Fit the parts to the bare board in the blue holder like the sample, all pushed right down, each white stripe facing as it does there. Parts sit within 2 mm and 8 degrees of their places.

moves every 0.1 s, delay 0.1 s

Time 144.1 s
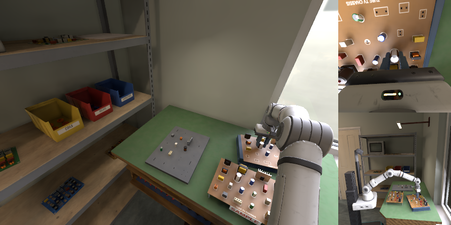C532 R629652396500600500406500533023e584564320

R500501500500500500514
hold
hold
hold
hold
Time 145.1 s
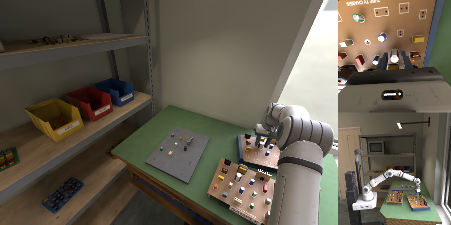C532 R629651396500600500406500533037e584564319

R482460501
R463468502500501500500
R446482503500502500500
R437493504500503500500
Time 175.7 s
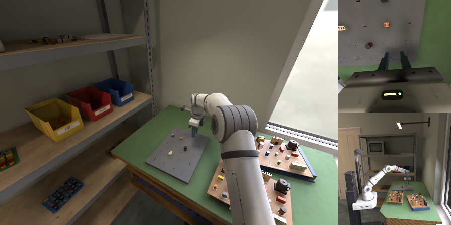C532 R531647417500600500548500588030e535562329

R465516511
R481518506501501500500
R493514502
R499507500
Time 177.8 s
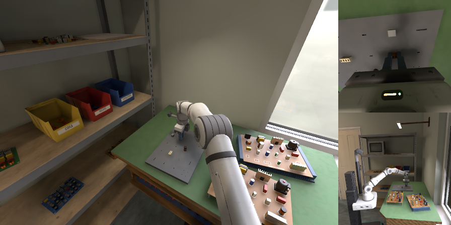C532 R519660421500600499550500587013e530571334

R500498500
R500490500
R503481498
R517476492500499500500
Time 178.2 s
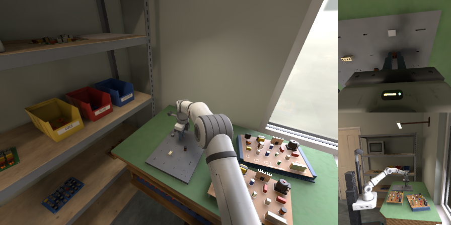C532 R519656420500600500549500587013e530569333

R533477485
R547481479500498500500
R553485476500497500500
R555488475500496500500
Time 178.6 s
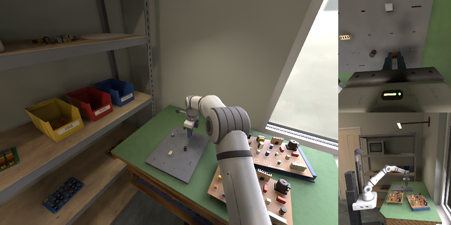C532 R537648413500600500547500588013e539557325

R556490475499496500500
R556492474499496499500
R556492475500496499500
R556492475500496500500
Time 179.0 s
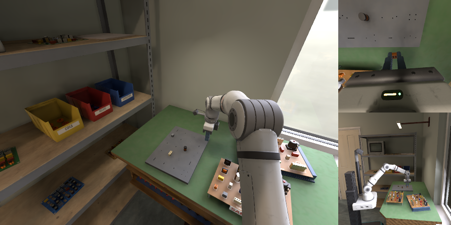C532 R557645403500600500542500591013e547550319

R556493475500497500500
R556496475500497500500
R556497474500496499500
R556500475499496499500
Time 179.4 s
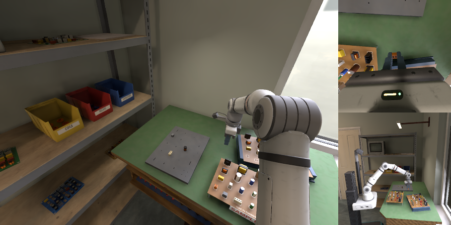C532 R580642392499600500537500593013e558544311

R553504476499497499500
R545510480500498500500
R535514484500498500500
R521517490
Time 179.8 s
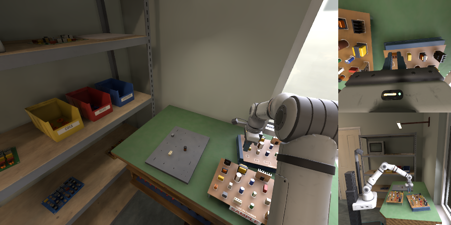C532 R601645382499600500533500594013e567543307

R509517496
R502510499
R500503500
hold
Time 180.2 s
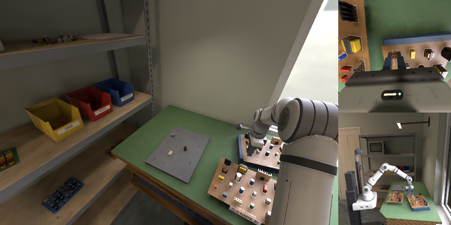C532 R605651380500600499533501595013e570545308

hold
R500503501
R500506502
R499507501501500500500
R499506500
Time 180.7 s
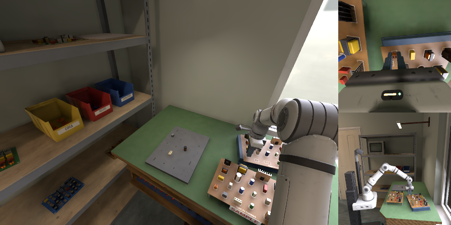C532 R605653381500600500533500595013e571546309

R500505500
R500507500
hold
R500508500
hold
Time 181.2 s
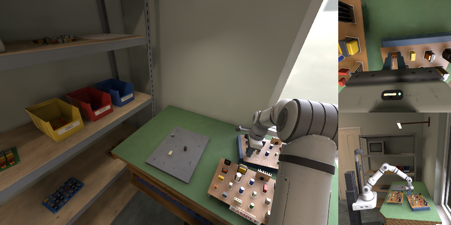C532 R605653381500600501533500595013e571546309

hold
R500502500
R500497500
R500496499
R501497499499500500500
R501502499
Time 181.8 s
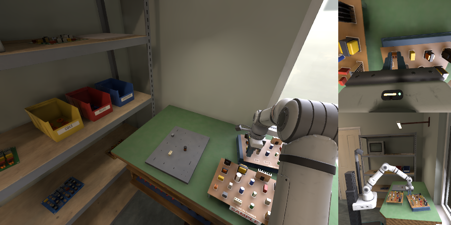C532 R605652381500600500533500595013e570545308

R500506500
R500507500
R500506500
R500504500
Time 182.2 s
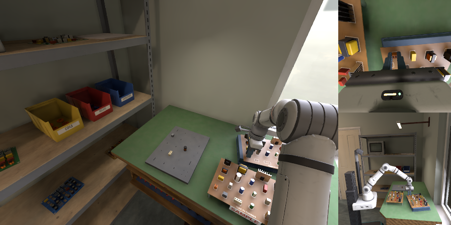C532 R605654381500600499533501595013e571546310

hold
hold
R500502500500500500521
hold
hold
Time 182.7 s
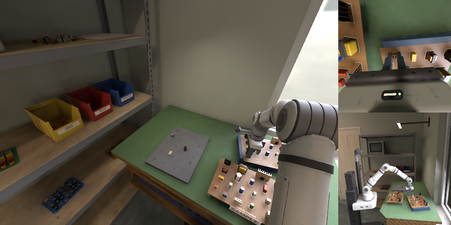C532 R605654381500600500533500595015e571546310

hold
hold
hold
R500494500
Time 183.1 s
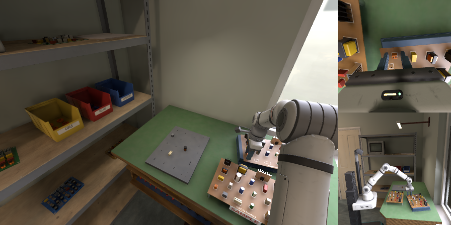C532 R605655381500600499533501595034e571547310

R500483500
R488476505
R469478514501501501500
R451484522501502502500
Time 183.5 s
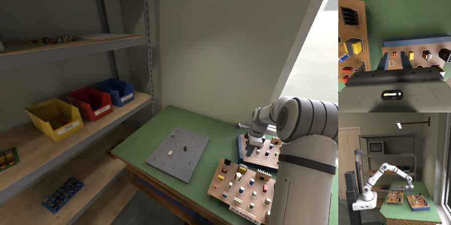C532 R599647384499600500533500594034e567544308

R442490526501503503500
R439495528502503504500
R437499529502504504500
R437500528502504504500
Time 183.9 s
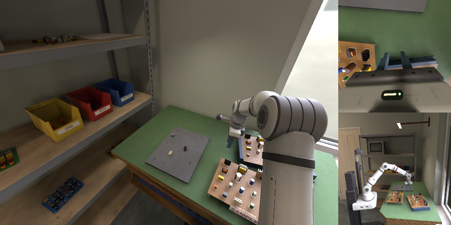C532 R578644394496600502537500593034e560544311

R437501528502504504500
R438502529502504504500
R438502529502504505500
R438503529502504505500
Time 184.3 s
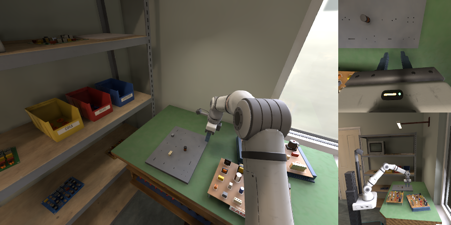C532 R551645406491599505542500591034e550549317

R438503528502503504500
R438504528502503504500
R438505529502503504500
R442507527501503504500
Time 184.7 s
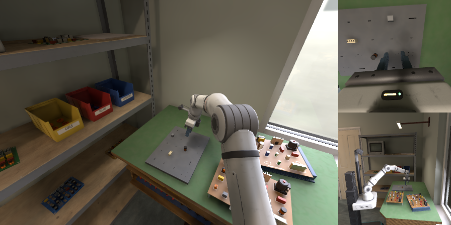C532 R522647421485599508547500588034e536560327

R449510523501503503500
R463512517
R480515509
R493513504501500501500
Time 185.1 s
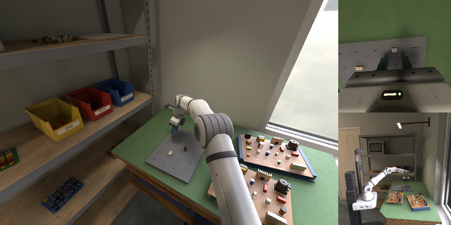C532 R507651428483598509550501587034e530569332

R498507501
hold
hold
hold
R500504500
